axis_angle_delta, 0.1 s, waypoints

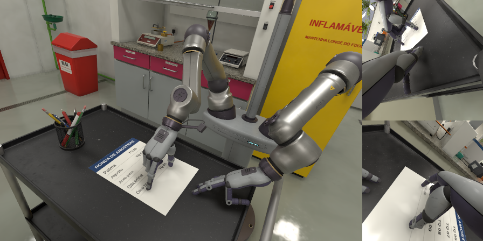R 656 -108 864, 1 1 -100, 100 -4 1, 65, tips 16 -8 136, 28 111 137, 6 36 99, -11 31 88. L 601 130 839, 22 13 -97, -33 94 5, 35, tips 61 -114 82, 34 -161 103, 5 -171 110, -10 -25 88. Camera 1031 157 1340, -75 -42 -51, -54 83 11

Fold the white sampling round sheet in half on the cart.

right position: -1.1 0.5 -0.4; rotation: -0.12 -0.88 0.46 0.4; gripper: 6.1; thumb: 0.2 0.4 0.1; index: 0.0 -0.1 0.0; middle: 0.0 0.0 0.0; ring: 0.0 0.0 0.0
left position: 0.0 0.1 -0.1; rotation: 0.86 0.43 0.26 0.8; gripper: 3.4; thumb: 0.1 0.0 -0.1; index: 0.0 0.1 0.1; middle: 0.0 0.0 0.1; ring: 0.0 0.0 0.0
